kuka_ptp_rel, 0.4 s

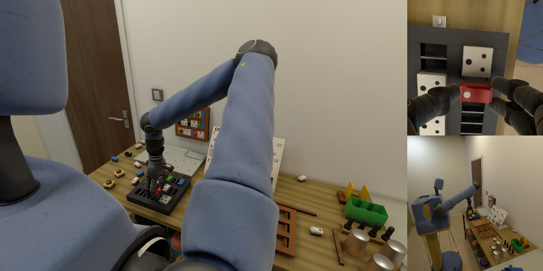R joints 118 -3 -118 113 -51 16 22, 550 194 87, -3 2 -100, -100 -3 3, 38, tips 0 -31 177, 15 30 178, -15 31 178. Torso joints 691. Base. Camera -19 -268 738, 82 34 -45, 39 -92 2

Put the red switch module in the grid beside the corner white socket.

PTP_REL {A1 -1.07, A2 -0.30, A3 -0.57, A4 -0.13, A5 0.14, A6 -1.15, A7 -0.09}
GRIP(23.4)
